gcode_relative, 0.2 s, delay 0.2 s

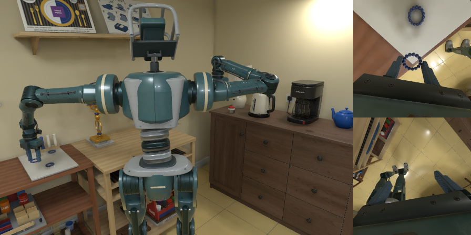R 299 -335 409, 0 0 -100, 0 -100 0, 110. L 228 699 107, 0 1 -100, -30 -95 -1, 50. Base. Camera -1018 -46 696, 96 -4 -28, -5 -100 -2

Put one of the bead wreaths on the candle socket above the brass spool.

T2 G91 G1 X16.8 Y-21.2 Z39.4 A0.3 B-0.2 C5.4 S39.8
